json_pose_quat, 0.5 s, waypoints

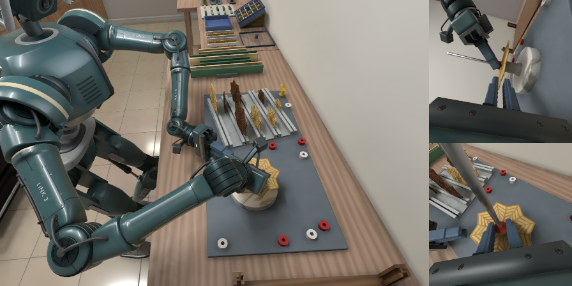R 581 -267 112, 46 55 -70, 77 -63 1, 23. L 514 -196 92, 76 -65 0, 0 -1 -100, 11. Base. Camera 472 -644 635, 0 68 -73, 100 -4 -4
{"right": {"position": [0.581, -0.267, 0.112], "rotation": [0.163, -0.831, -0.396, -0.355], "gripper": 0.023}, "left": {"position": [0.514, -0.196, 0.092], "rotation": [0.294, -0.295, 0.641, -0.645], "gripper": 0.011}, "base": [0.000, 0.000, 0.000]}

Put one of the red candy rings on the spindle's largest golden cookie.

{"right": {"position": [0.581, -0.267, 0.110], "rotation": [0.163, -0.832, -0.395, -0.354], "gripper": 0.035}, "left": {"position": [0.514, -0.194, 0.094], "rotation": [0.289, -0.308, 0.646, -0.636], "gripper": 0.025}, "base": [0.001, 0.000, -0.001]}
